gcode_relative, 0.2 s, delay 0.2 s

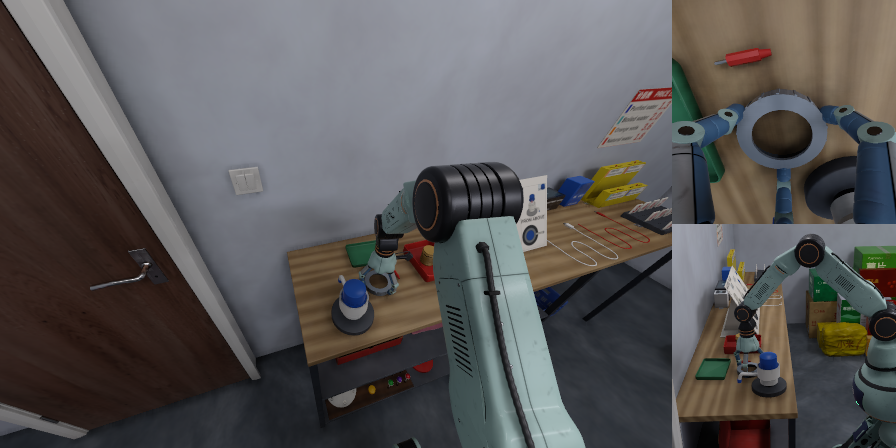R 483 -119 19, -1 0 -100, -76 65 1, 90, tips 0 -55 146, 44 26 146, -46 26 146. Base. Camera 55 183 677, 75 -25 -62, -31 -95 0

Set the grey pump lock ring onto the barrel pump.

G91 G1 X-0.3 Y1.3 Z46.1 A0.0 B0.0 C0.0 S74.7
